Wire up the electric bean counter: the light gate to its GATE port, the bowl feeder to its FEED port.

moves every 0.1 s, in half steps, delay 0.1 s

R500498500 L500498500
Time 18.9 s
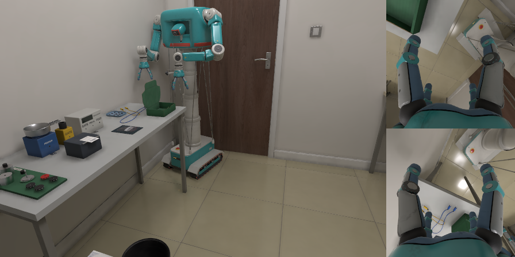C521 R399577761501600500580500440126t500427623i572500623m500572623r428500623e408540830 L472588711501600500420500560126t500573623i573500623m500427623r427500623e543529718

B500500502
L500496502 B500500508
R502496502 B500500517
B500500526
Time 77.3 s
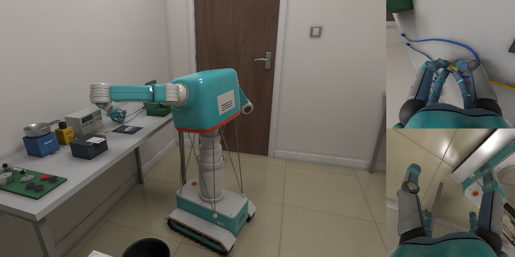C521 R523692682500600499443500418126t500427623i572500623m500572623r428500623e593627697 L380620628524572566549549428013t500515623i512500623m500488624r485500623e392555530

Li495500499m500506499
Li494500500m500506500
Li495500500m500507501
L502500498500500500500i494500500m500507502
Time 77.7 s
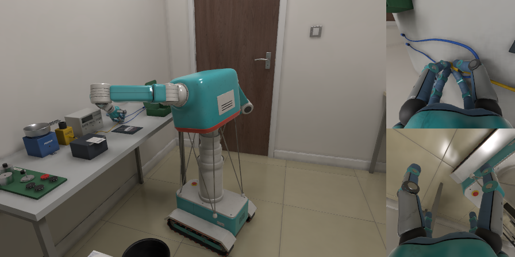C521 R523692682500600499443500418126t500427623i572500623m500572623r428500623e593627697 L380620628524572566549549428009t500515622i508500624m500493624r485500623e392556531

Li492500501m500509500
Li490500499m500507498
Lt500495498i485500492m500516492r509500496
Lt500494498i486500490
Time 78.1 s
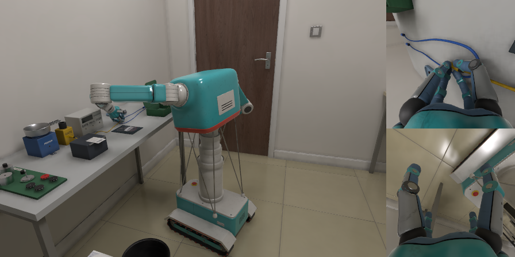C521 R523692682500600499443500418126t500427623i572500623m500572623r428500623e593627697 L380620628523572566549550428008t500516623i507500628m500494628r485500623e392555530

hold
hold
Lm500516493
L502498500
hold
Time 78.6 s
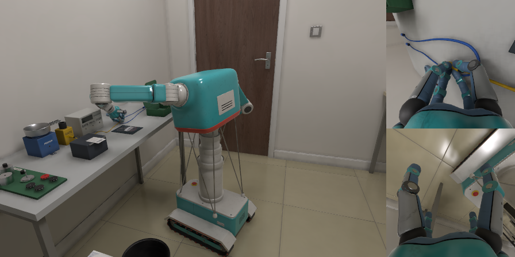C521 R523692682500600499443500418126t500427623i572500623m500572623r428500623e593627697 L380620628523572566549550429006t500514623i506500625m500494628r487500622e392555530

hold
Lt500494497i486500492m500517491r508500496
Li484500492m500519491r509500496
Lt500493497i483500491m500520490r511500495
Lt500492496i482500489m500522488r512500494
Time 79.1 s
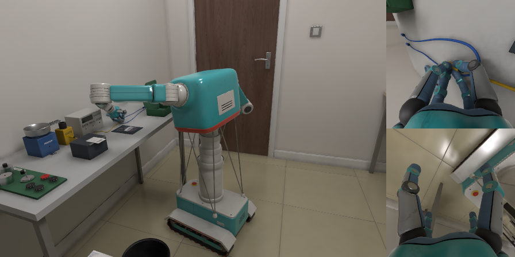C521 R523692682500600499443500418126t500427623i572500623m500572623r428500623e593627697 L380620628524572566549549428006t500514622i506500625m500495627r488500622e392555530

Lt500491496i480500488m500524487r513500493
Lt500490495i479500487m500525486r514500492
Li477500486m500526484r516500491
Lt500489494i476500485m500528483r517500490
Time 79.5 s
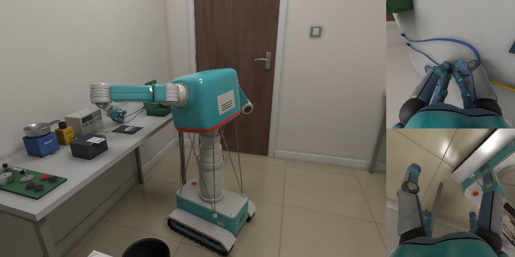C521 R523692682500600499443500418126t500427623i572500623m500572623r428500623e593627697 L380620628524572566549549428004t500513622i505500625m500495627r488500622e392555530

Lt500488493i475500484m500529482r518500489
Li474500483m500531481r519500488
Lt500487492i473500481m500532479r520500487
Li472500480m500533478r521500486
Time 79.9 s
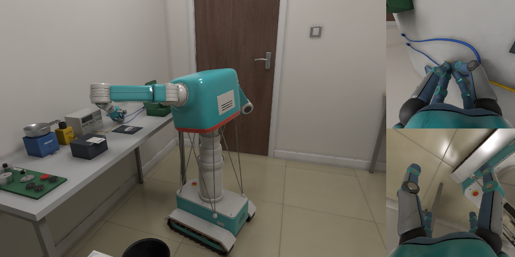C521 R523692682500600499443500418126t500427623i572500623m500572623r428500623e593627697 L380620628524572566549549428003t500511621i504500625m500495627r488500622e392555530

Lt500487492i471500479m500534477r522500485
Lt500486491i470500477m500536475r524500484
Lt500485491i469500476m500537474r525500483
Lt500484490i468500475m500538472r526500482
Li467500474m500539471r527500481
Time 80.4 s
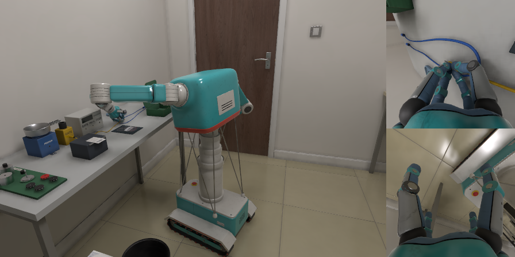C521 R523692682500600499443500418126t500427623i572500623m500572623r428500623e593627697 L380620628524572566549549428003t500511621i504500625m500495627r488500622e392555530

Lt500483489i466500472m500540469r527500480
L500496498t500482488i465500471m500541468r528500478
L500486498i464500469m500542466r529500477
L501472496t500481487i464500468m500543465r530500476
L498454491t500480486i463500467m500544463r531500475
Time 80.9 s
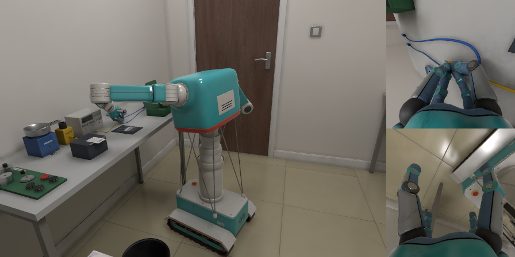C521 R523692682500600499443500418126t500427623i572500623m500572623r428500623e593627697 L380618628524572566549549428002t500511621i504500625m500495627r488500622e392555530

L496444481500496500500i462500465m500545461r532500473e512468480
L490444459500480500500t500479485i461500464m500546460r533500473
L488448440500464500500t500478484i461500462m500547458r533500471
L487462430502454500500t500477483i460500461m500547456r534500470
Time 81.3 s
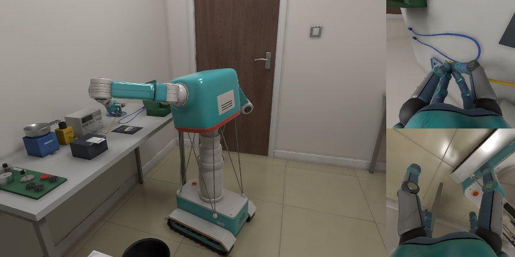C521 R523692682500600499443500418126t500427623i572500623m500572623r428500623e593627697 L378607621517572568557549434002t500511621i503500625m500495627r488500622e396548524

L484478431502448500500i460500460m500548455r535500469
L485486435502446500500t500476482i459500458m500549453r536500468
L486488440502446500500
L486490442502446500500
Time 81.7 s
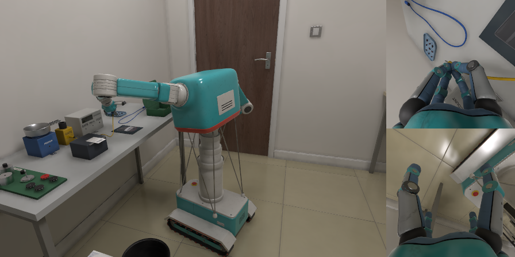C521 R523692682500600499443500418126t500427623i572500623m500572623r428500623e592627697 L373603605485571569579551465002t500511621i503500625m500495627r488500623e409542506

L484494443500446500500
L484496443502446500500
L482496443502446500500
L482498443502444500500
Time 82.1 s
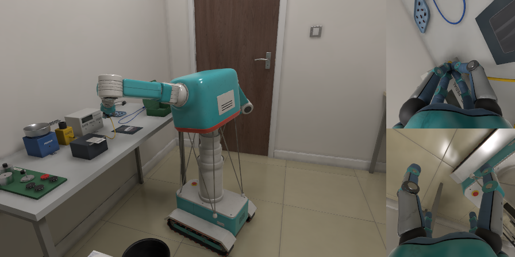C521 R523692682500600499443500418126t500427623i572500623m500572623r428500623e592627697 L369602592459570558586551499002t500511621i503500625m500495627r488500623e417542498

L480500442502444500500
L477502438502444500500
L475504435502446500500
L475508437502454500500
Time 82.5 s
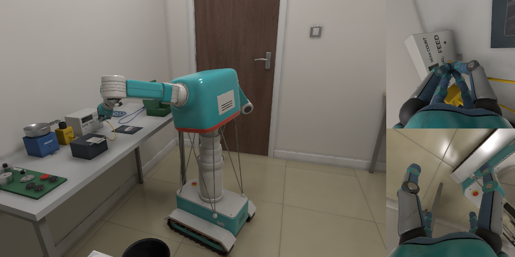C521 R523692682500600499443500418126t500427623i572500623m500572623r428500623e593627697 L364603578438569537578552535002t500511621i503500625m500495627r488500623e420542495

L475514444502462500500
L476522458500478500500
L479528475
L482524488
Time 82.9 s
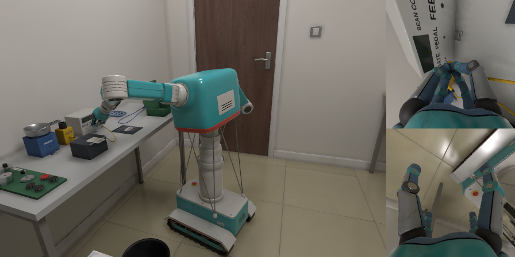C521 R523692682500600499443500418126t500427623i572500623m500572623r428500623e593627697 L359607569432569526571551548002t500511621i503500625m500495627r488500623e421542494

L488518497500500500500
L496510501
L500502502
hold
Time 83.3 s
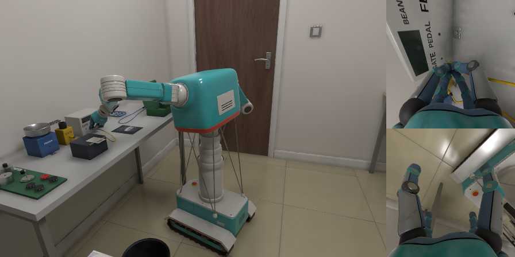C521 R523692682500600499443500418126t500427623i572500623m500572623r428500623e593627697 L357611568432569526571552548002t500511621i503500625m500495627r488500623e419543495

hold
L496498501502494500500
L491498504502488500500
L489500504
L489498504
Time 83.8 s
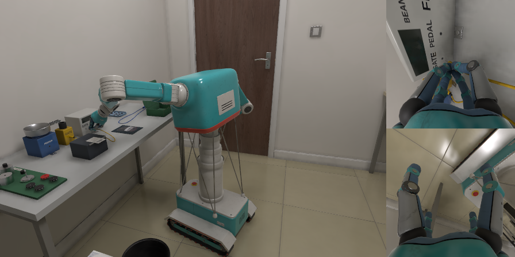C521 R523692682500600499443500418126t500427623i572500623m500572623r428500623e593627697 L356611569431569523569551552002t500511621i503500625m500495627r488500623e418543496

L491498502
L493498503
L493498505
L491496504
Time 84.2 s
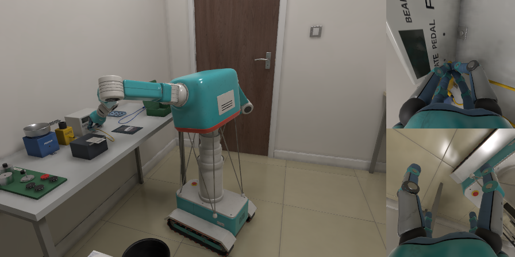C521 R523692682500600499443500418126t500427623i572500623m500572623r428500623e593627697 L353611570431569523568551552002t500511621i503500625m500495627r488500623e416543498

L491496502
L493498503
hold
hold
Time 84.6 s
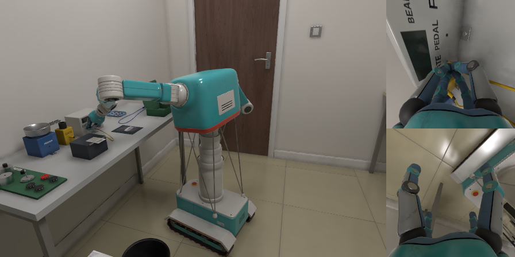C521 R523692682500600499443500418126t500427623i572500623m500572623r428500623e593627697 L352611570431569523568551552002t500511621i502500625m500495627r488500623e415543499

hold
hold
L494498501
L489498504
L485498505t500475480i459500455m500550449r537500464
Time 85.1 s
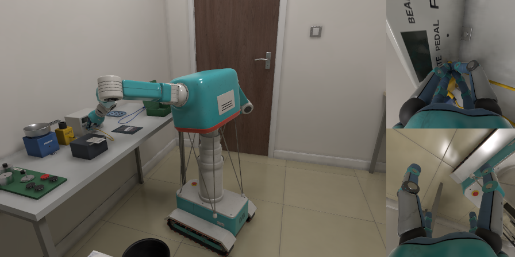C521 R523692682500600499443500418126t500427623i572500623m500572623r428500623e593627697 L351611571431569523568551552002t500511621i502500625m500495627r488500623e414544499

L482496506t500472476i456500447m500553440r540500457
L484498507t500470472i455500439m500554431r542500451e489496514
L487498505t500469470i455500436m500554427r543500448
hold
